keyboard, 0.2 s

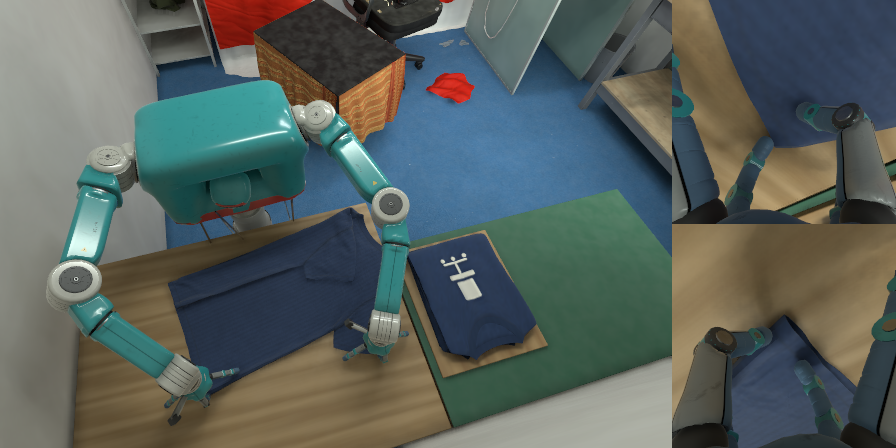R -355 1110 133, -2 100 -1, -46 0 89, 32, tips 0 -23 123, 96 0 109, 0 23 123, -93 0 111. L 117 1109 242, 1 100 0, -36 1 93, 33, tips 0 23 123, 96 0 109, 0 -23 123, -93 0 112. Base. Camera 1132, 0 86 50, 100 0 0

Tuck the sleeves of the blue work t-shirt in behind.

R> d1 f2 L> f2 x1 ring 1 0 1
